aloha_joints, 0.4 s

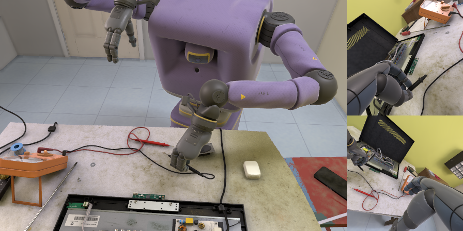R joints 125 32 -74 114 -102 102 -101, 526 -107 271, 0 0 -100, 100 0 0, 83, tips 17 -11 104, 26 92 107, 7 92 107. L joints 99 37 -81 93 58 -72 50, 671 169 72, -3 1 -100, -99 14 3, 5, tips 17 -30 106, 26 -50 107, 7 -50 107. Torso joints 160. Camera 1064 341 610, -67 -35 -65, -47 88 0
[1.730, 0.641, -1.414, 1.623, 1.013, -1.252, 0.880, 0.06, 0.017, -0.030, 0.106, 0.026, -0.050, 0.107, 0.007, -0.050, 0.107, 2.179, 0.557, -1.291, 1.986, -1.778, 1.775, -1.771, 1.00, 0.017, -0.011, 0.104, 0.026, 0.092, 0.107, 0.007, 0.092, 0.107, 0.160]

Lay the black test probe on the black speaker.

[1.695, 0.828, -1.388, 1.882, 1.117, -1.163, 0.681, 0.00, 0.018, -0.033, 0.105, 0.026, -0.047, 0.106, 0.007, -0.048, 0.106, 2.180, 0.557, -1.291, 1.986, -1.778, 1.775, -1.771, 1.00, 0.017, -0.011, 0.104, 0.026, 0.092, 0.107, 0.007, 0.092, 0.107, 0.160]
